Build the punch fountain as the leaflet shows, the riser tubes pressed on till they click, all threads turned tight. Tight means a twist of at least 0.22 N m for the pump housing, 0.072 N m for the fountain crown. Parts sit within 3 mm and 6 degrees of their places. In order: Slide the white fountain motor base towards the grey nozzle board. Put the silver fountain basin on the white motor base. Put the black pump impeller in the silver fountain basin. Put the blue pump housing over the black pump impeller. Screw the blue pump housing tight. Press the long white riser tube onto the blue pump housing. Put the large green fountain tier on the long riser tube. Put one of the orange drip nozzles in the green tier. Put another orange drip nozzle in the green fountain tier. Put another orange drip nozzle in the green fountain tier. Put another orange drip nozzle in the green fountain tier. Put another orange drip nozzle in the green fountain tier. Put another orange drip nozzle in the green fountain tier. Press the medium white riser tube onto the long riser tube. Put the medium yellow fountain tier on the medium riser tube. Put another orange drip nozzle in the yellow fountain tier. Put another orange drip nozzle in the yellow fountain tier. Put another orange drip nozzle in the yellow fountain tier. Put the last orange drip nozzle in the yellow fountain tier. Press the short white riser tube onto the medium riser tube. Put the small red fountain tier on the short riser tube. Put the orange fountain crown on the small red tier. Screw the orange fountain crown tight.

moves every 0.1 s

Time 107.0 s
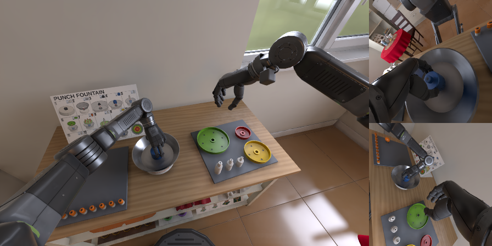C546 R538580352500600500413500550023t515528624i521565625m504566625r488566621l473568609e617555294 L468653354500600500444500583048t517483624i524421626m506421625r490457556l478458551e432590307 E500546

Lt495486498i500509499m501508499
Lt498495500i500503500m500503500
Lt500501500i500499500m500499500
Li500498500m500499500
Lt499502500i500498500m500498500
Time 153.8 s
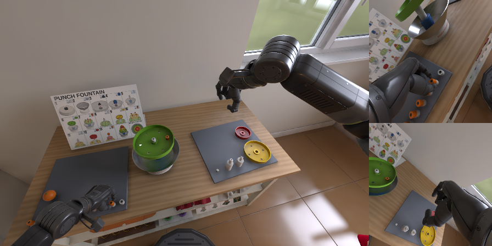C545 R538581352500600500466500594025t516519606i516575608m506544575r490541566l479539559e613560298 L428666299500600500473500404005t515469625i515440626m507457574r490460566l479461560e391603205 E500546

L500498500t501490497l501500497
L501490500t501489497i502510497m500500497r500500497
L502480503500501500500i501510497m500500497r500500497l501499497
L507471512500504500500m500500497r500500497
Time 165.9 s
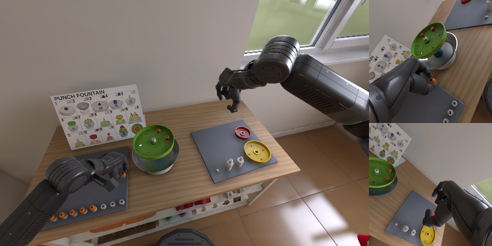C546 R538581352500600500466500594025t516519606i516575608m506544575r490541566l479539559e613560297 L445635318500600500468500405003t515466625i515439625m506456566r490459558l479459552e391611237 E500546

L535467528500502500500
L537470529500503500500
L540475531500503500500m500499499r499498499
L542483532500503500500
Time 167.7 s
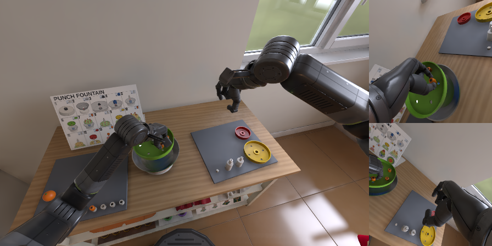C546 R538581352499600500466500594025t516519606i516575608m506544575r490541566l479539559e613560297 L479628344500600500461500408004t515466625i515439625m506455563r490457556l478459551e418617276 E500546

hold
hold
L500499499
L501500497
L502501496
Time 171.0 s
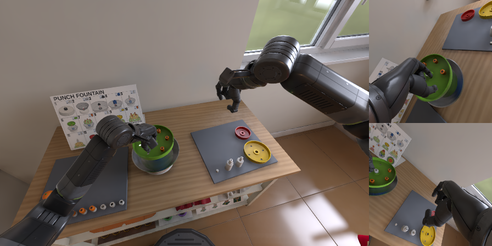C546 R538581352499600500466500594025t516519606i516575608m506544575r490541566l479539559e613560297 L466624340500600501464500407013t515473625i515433626m507457572r490460566l478461559e410616272 E500546

L446499481499495500500m500500502e464495466
L446505478499495500500e465494457
L450512476500495500500e466491451
L454520474500495500500e469489445
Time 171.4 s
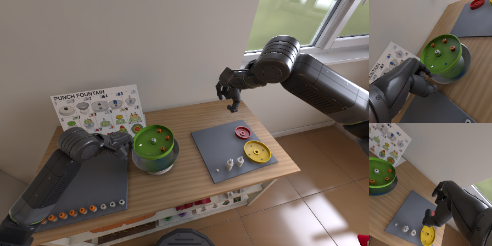C546 R538581352499600500466500594025t516519606i516575608m506544575r490541566l479539559e613560297 L445627331500600500471500404013t515473625i515433626m507457574r490460566l479461559e396613255 E500546

L458526471500496500500e475488442
L461528470500496501500e481486441
L463529468500496501500
L465530466500495500500
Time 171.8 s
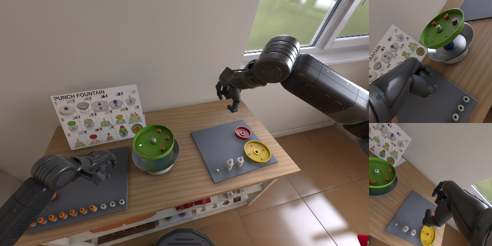C546 R538581352499600500466500594025t516519606i516575608m506544575r490541566l479539559e613560297 L428639318500600500477500403013t515473625i515433626m507457574r490460566l479461559e387607230 E500546

L468531464499495500500
L469530462499496501500
L471529462500496501500
L474527463500496500500
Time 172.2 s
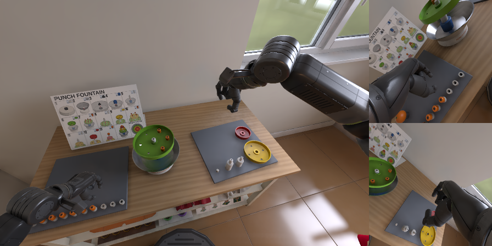C545 R538581352499600500466500594025t516519606i516575608m506544575r490541566l479539559e614560297 L416652303500600500483500401013t515473625i515433626m507457574r490460566l479461559e388600207 E500546

L479523469500497500500
L485516478499498500500
L491509488
L496504495500499501500
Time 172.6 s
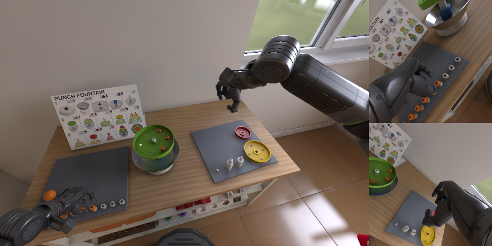C545 R538581352500600500466500594025t516519606i516575608m506544575r490541566l479539559e613560298 L410658295500600500485500401014t515473625i515433626m507457574r490460566l479461559e390595197 E500546

hold
hold
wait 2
L501500501
L502500502
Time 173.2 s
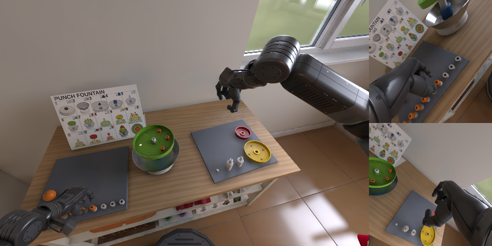C545 R538581352500600500466500594025t516519606i516575608m506544575r490541566l479539559e613560298 L410658295500600500486500401014t515473625i515433626m507457574r490460566l479461559e391595196 E500546

hold
hold
hold
L500509500
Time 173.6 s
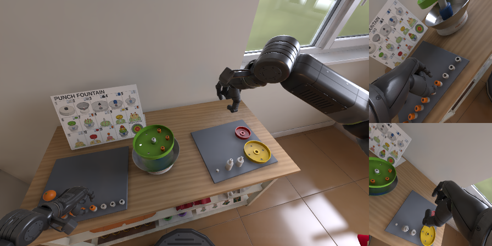C545 R538581352500600500466500594025t516519606i516575608m506544575r490541566l479539559e613560298 L410658295500600500486500401013t515473625i515433626m507457574r490460566l479461559e391596196 E500546

L500519500
L500520500
L500513500t500495500i500504500
L500507501t500493500i500507500
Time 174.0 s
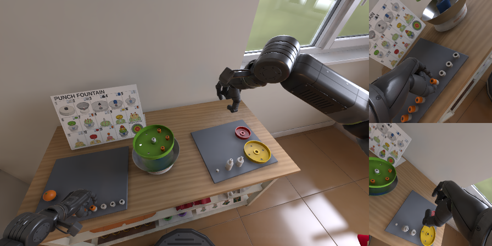C545 R538581352500600500466500594025t516519606i516575608m506544575r490541566l479539559e613560298 L410666295500600500486500401010t515471625i515435626m507457574r490460566l479461559e393598197 E500546

hold
Lt501494499i501507499
Lt501497499i501504499
Lt501493498i501507498m500500499r500499499
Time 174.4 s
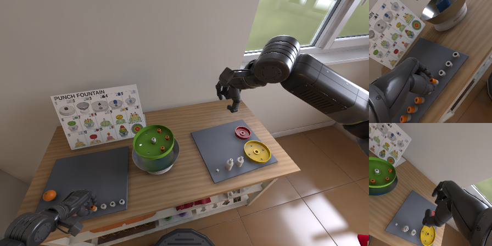C545 R538581352500600500466500594025t516519606i516575608m506544575r490541566l479539559e613560298 L410666295500600500486500401005t515468625i516439626m507457574r490460566l479461559e393599197 E500546

Lt501490497i502510497m500500497r500500497l501500497
L501498500i501510497
L501490501m500500497r500500497
L502481503m500500497r500500497l501499498
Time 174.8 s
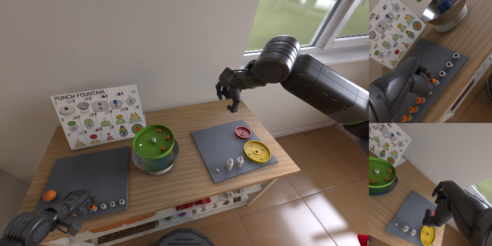C545 R538581352500600500466500594025t516519606i516575608m506544575r490541566l479539559e613560298 L410664295500600500486500401004t515467625i515440626m507457570r490460562l479461556e393598197 E500546

L508473513m500500497l501499498
L516470524500501499500m500500497r500500497l500500498
L522469533500502499500m500500497l500500498
L524470536499502500500m500500497r500499497l500500498
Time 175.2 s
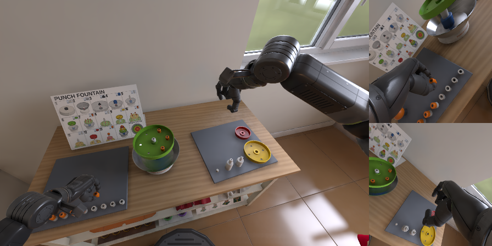C545 R538581352500600500466500594025t516519606i516575608m506544575r490541566l479539559e613560298 L417652305500600500484500401004t515467625i515440626m507456566r490460559l479460554e390600205 E500546

L525470538499502500500
L525470538500502500500m500500497r500499498l500499498e497517552
L525470538500502500500
L526470538500502500500
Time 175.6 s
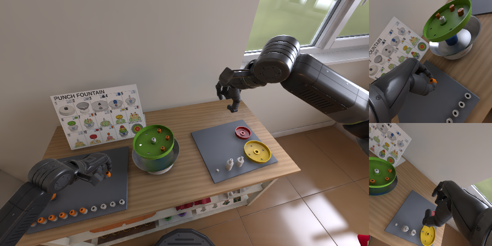C546 R538581352500600500466500594025t516519606i516575608m506544575r490541566l479539559e613560297 L427639321500600499482499402004t515467625i515440626m507456563r490459557l478459551e388607226 E500546

L525470538500502500500t500491497m500499499r500499499l500499499
L526470538501502499500
L526470537501502499500
L526471538500502500500r499498499
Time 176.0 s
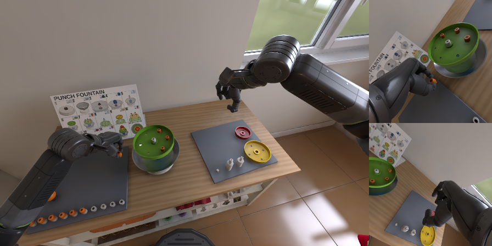C546 R538581352500600500466500594025t516519606i516575608m506544575r490541566l479539559e613560297 L438627337500600499479499402004t515467624i515440626m507455563r490458556l478458551e392610251 E500546

L526475539500502500500
L527479541501502500500
L529487543501502499500
L529495542501502500500
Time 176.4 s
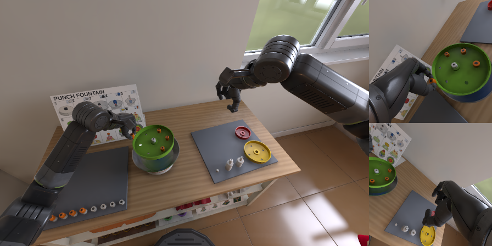C546 R538581352500600500466500594025t516519606i516575608m506544575r490541566l479539559e613560297 L449621355501600499476499403004t515467624i515440626m507455563r490457556l478458551e402610273 E500546

L526505538501502500500
L522512532501502500500
L513515519
L505514507
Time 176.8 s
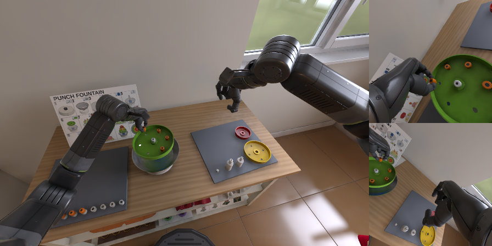C546 R538581352499600500466500594025t516519606i516575608m506544575r490541566l479539559e613560297 L456625366500600499474499404004t514467624i515440626m507455563r490457556l478458551e411609283 E500546

L500510500
L500505499
hold
hold
hold
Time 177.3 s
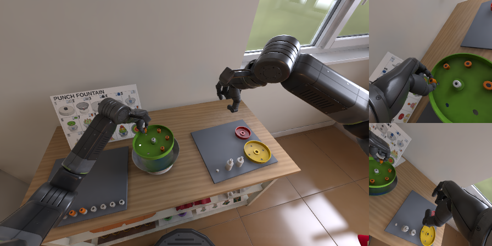C546 R538581352499600500466500594025t516519606i516575608m506544575r490541566l479539559e613560297 L457628366500600500474500404004t514467624i515440626m507455563r490457556l478458551e412610282 E500546

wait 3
L499499498
L498499497
hold
hold
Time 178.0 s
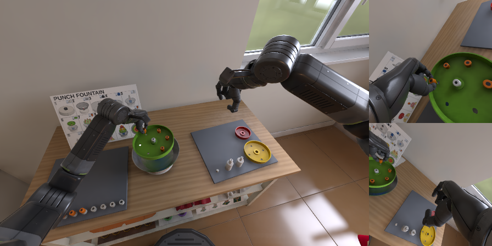C546 R538581352499600500466500594025t516519606i516575608m506544575r490541566l479539559e613560297 L456628366500600500474500404004t514467624i515440626m507455563r490457556l478458551e412610281 E500546

hold
L501499499
L502500498
L502501497
L502501497
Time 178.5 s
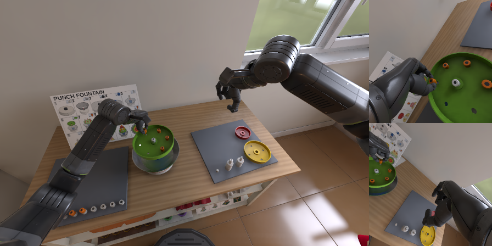C546 R538581352499600500466500594025t516519606i516575608m506544575r490541566l479539559e613560297 L457628365500600500474500404004t514467624i515440626m507455563r490457556l478458551e412611281 E500546

L502502497t502491498
L502503498
L501504499
L500504499
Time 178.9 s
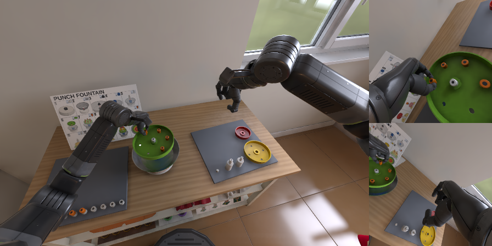C546 R538581352499600500466500594025t516519606i516575608m506544575r490541566l479539559e613560297 L458630365500600500474500404004t515467625i515440626m507455563r490457556l478458551e412611280 E500546

L499505499
L499505499
L500503499
L500501499
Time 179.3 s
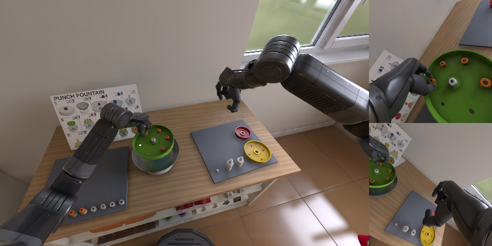C546 R538581352499600500466500594025t516519606i516575608m506544575r490541566l479539559e613560297 L457632365500600500474500404004t515467625i515440626m507455563r490457556l478458551e412612280 E500546

hold
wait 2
Lt500495499i501506499
Lt500499500i500501500
Lt500501500i500499500
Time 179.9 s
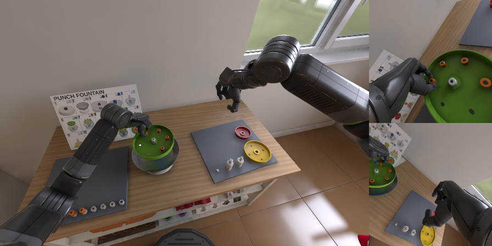C546 R538581352499600500466500594025t516519606i516575608m506544575r490541566l479539559e613560297 L457632365500600500474500404005t515467625i515439626m507455563r490457556l478458551e412612280 E500546

Lt500501500i500498500
Lt500502500i500498500
Lt500503500i499497500
Lt500503500
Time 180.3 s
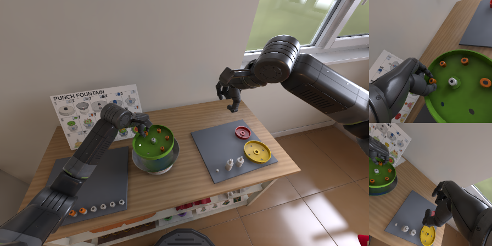C546 R538581352499600500466500594025t516519606i516575608m506544575r490541566l479539559e613560297 L457632365500600500474500404009t515470625i515437626m507455563r490457556l478458551e412612280 E500546

Lm500500502r500501502l500501501
Li500499499m499501507r500502506l501502506
Li500500499m499501505r500502504l500501504
Lm500502505r500501507l500501503
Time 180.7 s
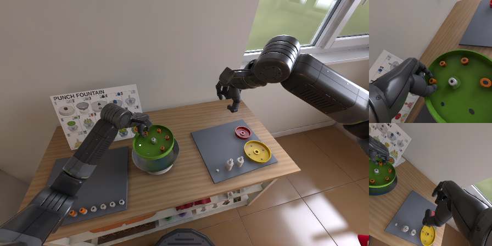C546 R538581352499600500466500594025t516519606i516575608m506544575r490541566l479539559e613560297 L457632365500600500474500404011t515472625i515435625m506457568r490459560l478460555e412612280 E500546

Lm500502504r500501505l501502503
L500495499r500501505l501501503
L499486498m500500502r500500502
L494480492500501500500t500502499i500498500m500499502r500500501l500500502
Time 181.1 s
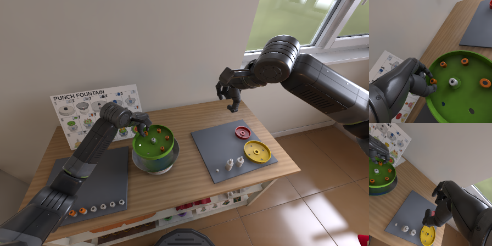C546 R538581352499600500466500594025t516519606i516575608m506544575r490541566l479539559e613560297 L457630365500600500474500404010t515472625i515435625m506459571r490460566l479461558e412611280 E500546

L485479480500502500500
L476484469500503500500t500502500l500500501
L470492461500504500500m500499501
L467500458500504500500m500499501
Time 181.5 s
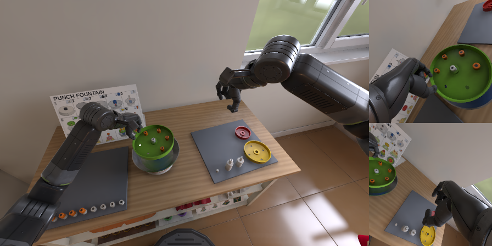C546 R538581352499600500466500594025t516519606i516575608m506544575r490541566l479539559e613560297 L449624353500600500470500405014t515474624i515432625m507458573r490460566l478461559e402610272 E500546

L467507458500505500500
L469513459499505500500m500499501e471495449
L470519460499504500500e475493446
L470523461499504500500e477490445
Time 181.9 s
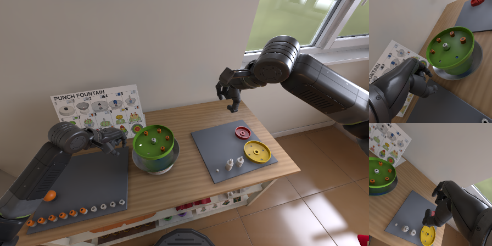C546 R538581352499600500466500594025t516519606i516575608m506544575r490541566l479539559e613560297 L435629337500600500464500407015t515474625i515432625m507457574r490460566l478461559e389608251 E500546

L471524462500504500500
L471523462500504500500
L471523462500504500500
L471524462500504500500
